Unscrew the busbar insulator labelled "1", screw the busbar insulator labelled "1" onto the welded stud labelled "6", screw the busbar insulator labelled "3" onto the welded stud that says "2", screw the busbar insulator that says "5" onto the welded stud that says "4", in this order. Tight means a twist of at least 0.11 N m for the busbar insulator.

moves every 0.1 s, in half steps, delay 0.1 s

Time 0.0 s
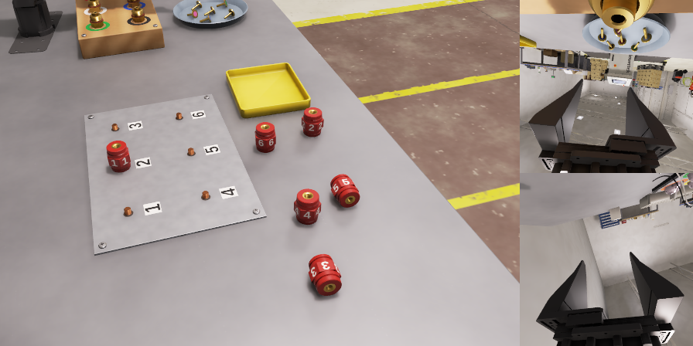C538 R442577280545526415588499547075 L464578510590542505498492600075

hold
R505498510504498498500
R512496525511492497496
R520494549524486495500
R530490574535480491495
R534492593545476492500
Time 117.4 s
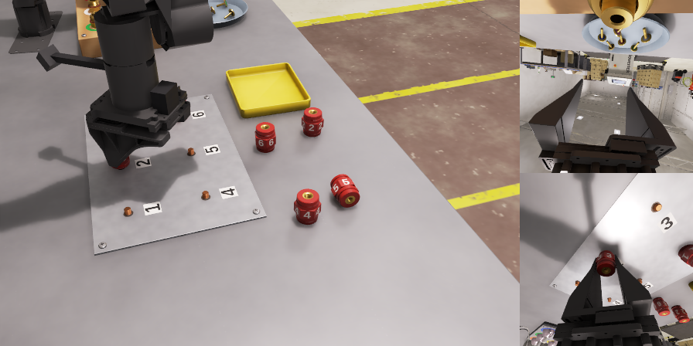C538 R453602387494600500542502591027 L464578510590542505498492600075

R500498503496624499500
R500498503496622499500
R500498503496610499500
R500498503497594500500
R500496503499560499500
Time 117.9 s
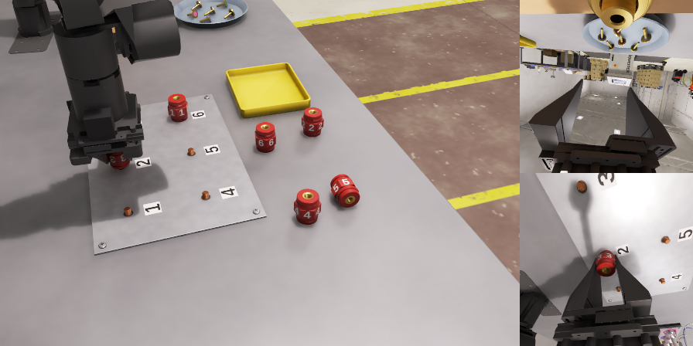C538 R453603387494600501599506514027 L464578510590542505498492600075

R500496503500526500516
R500496503501506499500
hold
hold
R500498503501494499500
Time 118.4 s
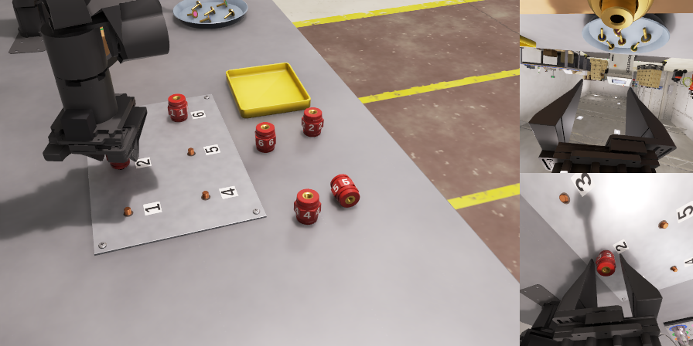C538 R453603387494600501600506496043 L464578510590542505498492600075

R503496503503464500500
R506496503504426498500
R509496502507396498500
R509498502508380497500
R507498501508372497500
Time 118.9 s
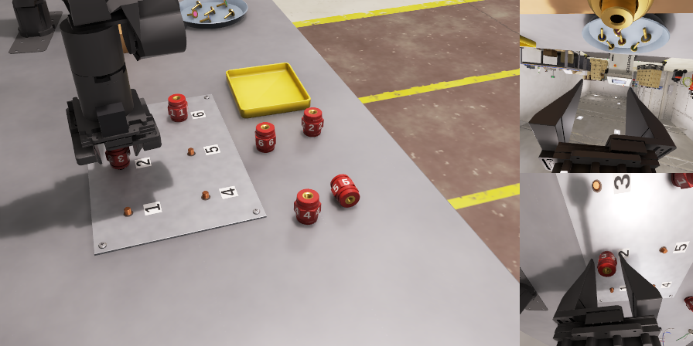C538 R453602388494600501588505547043 L464578510590542505498492600075

R507500501508372497500
R506500503507372498500
R504502504507372498500
R506502503507370498500
R504502501507372498500
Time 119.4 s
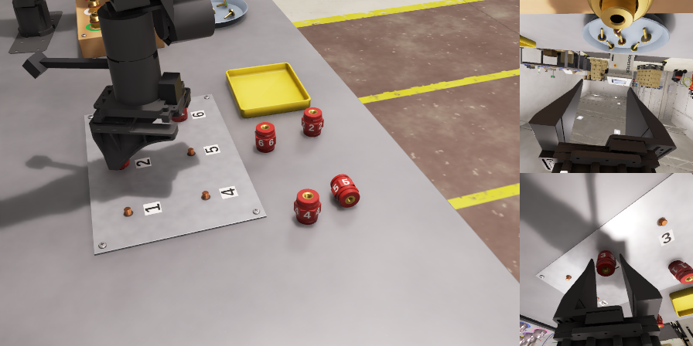C538 R453602387494600501498499600043 L464578510590542505498492600075

R506500503507370498500
R503500503507370498500
R503498503507372498500
R501498501507374498500
R499498499507372498500
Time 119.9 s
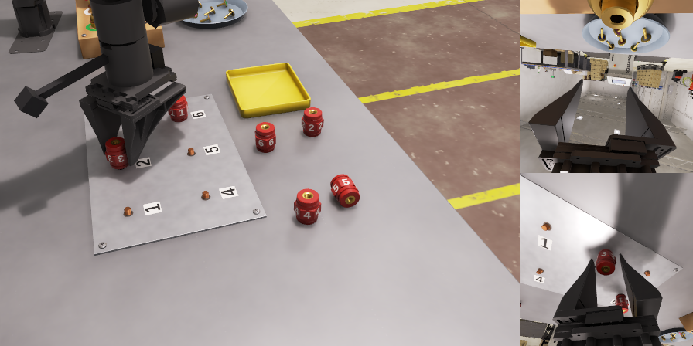C538 R454602387494600500410495543043 L464578510590542505498492600075

R497500497506372500500
R499502499506372500500
R500502500506374500500
R499502499506384500500
R497502500506402500500
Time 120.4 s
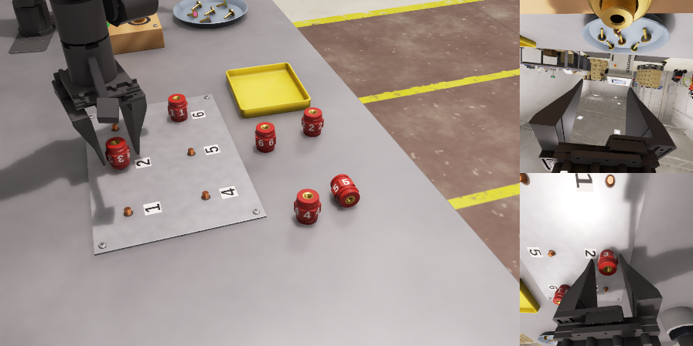C538 R454603387494600500420495440043 L464578510590542505498492600075

R496502499503438500500
R496500499503474500480
R497500497500494500500
hold
hold
R497500497
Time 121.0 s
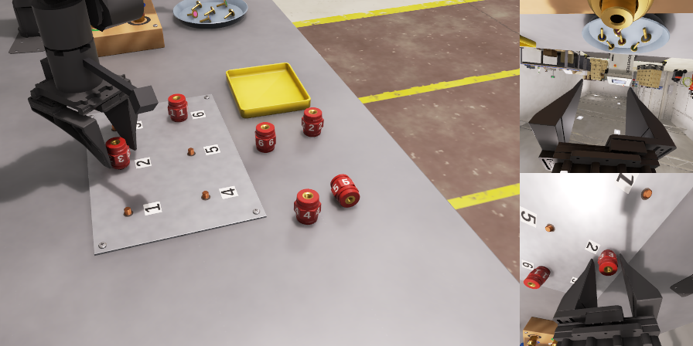C538 R454603387495600500446497416043 L464578510590542505498492600075

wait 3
R501500501501498499500
R501500501501498499495
hold
hold
R503500503499536499500
R504500504497574497500
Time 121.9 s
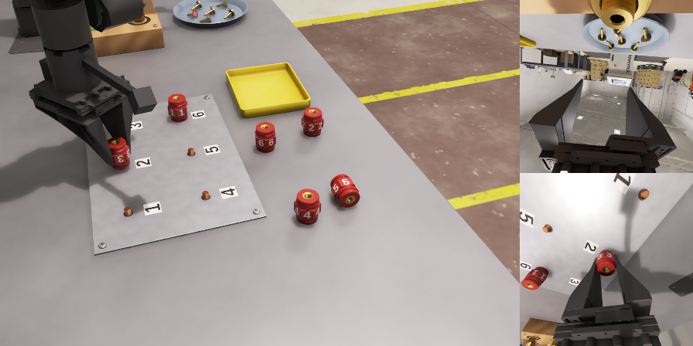C538 R454603387494600499445496417027 L464578510590542505498492600075

R506500503494608497500
R506502503493620499500
R503502503494626500500
R502502504494628500500
R502502504494630500500
